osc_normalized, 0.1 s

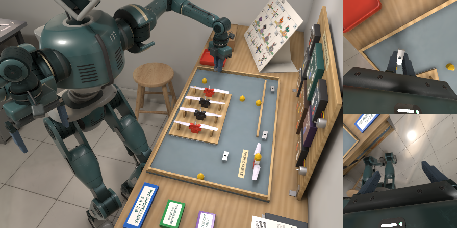R 280 -302 1060, 0 0 -100, 4 -100 0, 110. L 216 554 835, 0 0 -100, 97 -25 0, 15. Base. Camera 910 -468 1589, -54 54 -65, 73 69 -3

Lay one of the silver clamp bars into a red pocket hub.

[0.000, 0.000, 0.000, 0.000, 0.000, 0.000, -1.00, 0.064, -0.153, 0.062, 0.002, -0.003, -0.237, 1.00, 0.000, 0.000, 0.000]
